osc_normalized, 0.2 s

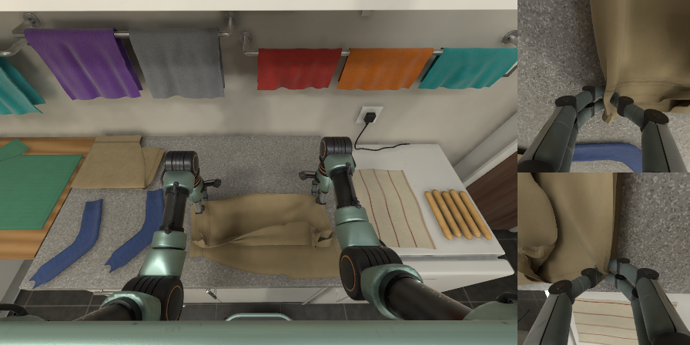R 525 -208 195, -10 1 -99, 99 -1 -10, 0, tips 0 -7 145, 12 7 145, -12 6 147. L 507 194 196, 4 -2 -100, -100 -9 -4, 1, tips 0 16 144, 12 -2 146, -12 -3 146. Base. Head 0 54. Camera 129 0 908, 58 0 -82, 0 -100 0

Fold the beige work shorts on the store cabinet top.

[-0.023, -0.001, 0.185, 0.012, -0.197, -0.025, 1.00, 0.000, 0.000, 0.000, 0.000, 0.000, 0.000, 0.000, 0.000, 0.000, -0.005, -0.009, 0.187, -0.028, -0.119, -0.024, 1.00, 0.000, 0.000, 0.000, 0.000, 0.000, 0.000, 0.000, 0.000, 0.000, 0.000, 0.000, 0.000, 0.000, 0.000]
